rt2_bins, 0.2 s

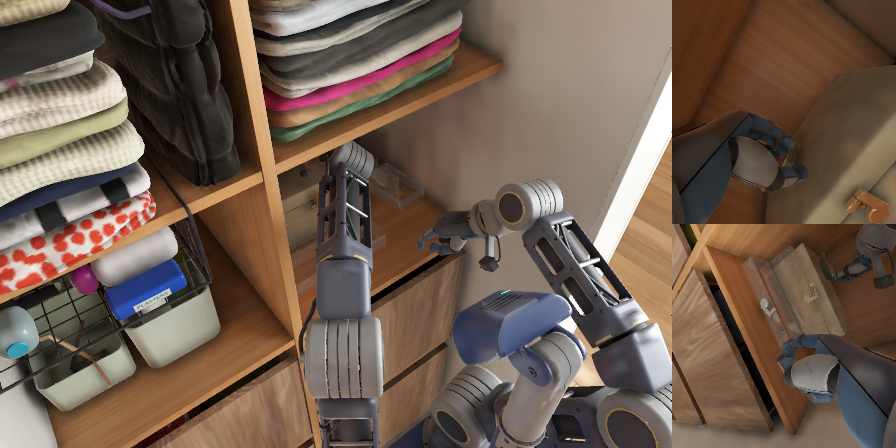R 372 -212 102, 5 -8 -100, 95 30 3, 0, tips 28 65 79, 24 93 102, 4 34 53, -8 32 49. L 682 -94 181, 46 5 -89, -89 11 -45, 23, tips 12 -21 105, 18 -57 105, 3 -57 105, -10 -58 102. Camera -35 292 804, 60 -39 -70, -58 -81 -5

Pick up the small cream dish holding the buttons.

0 130 129 130 128 128 129 255 128 128 128 128 128 128 128 128 128 128 128 128 142 143 134 122 112 158 182 128 128 128 128 128 128 128 128 128 128 128 128
